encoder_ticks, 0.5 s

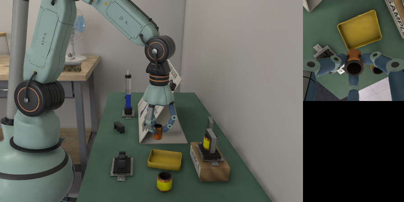R joints 48 2 118 12 53 41, 254 -275 143, 1 1 -100, -9 -100 -1, 26, tips 0 -20 146, 19 11 146, -18 11 146. Torso joints 149. Base. Camera -166 -859 501, 52 78 -35, 83 -55 3
2596,2075,3385,2180,2651,2512,26,0,-20,146,19,11,146,-18,11,146,149,0,0,2048

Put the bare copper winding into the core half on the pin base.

2677,1980,3611,2203,2541,2433,12,0,-8,140,3,1,138,-4,3,138,149,0,0,2048
